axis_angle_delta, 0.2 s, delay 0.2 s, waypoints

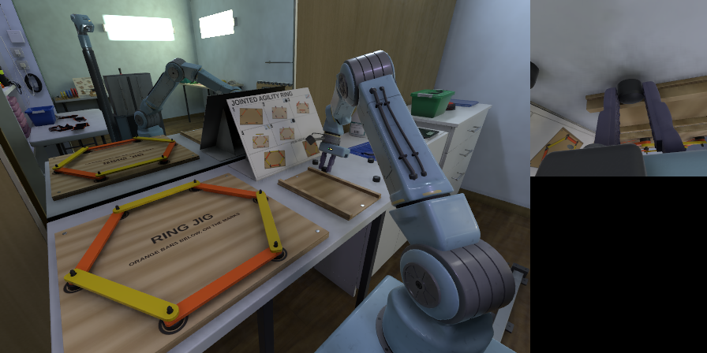R 538 -283 23, 0 35 -94, -100 -1 0, 23. Base. Camera 25 400 399, 70 -56 -44, -63 -77 -3

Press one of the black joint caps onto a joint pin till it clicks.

position: 1.5 6.0 7.0; gripper: 0.0
base: 0.0 0.0 0.0
